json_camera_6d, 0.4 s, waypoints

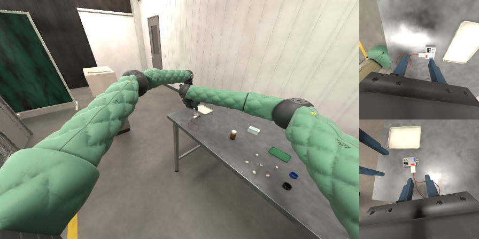R 112 -82 907, 36 43 83, 79 34 -51, 31. L 84 -145 1005, 10 91 41, 85 -29 44, 51. Camera 573, 0 -83 -55
{"right": {"position": [0.112, -0.082, 0.907], "rotation": [0.501, -0.838, 0.217, 0.789, 0.339, -0.513], "gripper": 0.031}, "left": {"position": [0.084, -0.145, 1.005], "rotation": [-0.515, -0.301, 0.803, 0.851, -0.291, 0.436], "gripper": 0.051}}

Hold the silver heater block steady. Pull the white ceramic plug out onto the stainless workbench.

{"right": {"position": [0.112, -0.052, 0.990], "rotation": [0.490, -0.872, 0.015, 0.714, 0.391, -0.580], "gripper": 0.031}, "left": {"position": [0.120, -0.092, 1.054], "rotation": [-0.687, -0.175, 0.705, 0.705, -0.395, 0.589], "gripper": 0.051}}
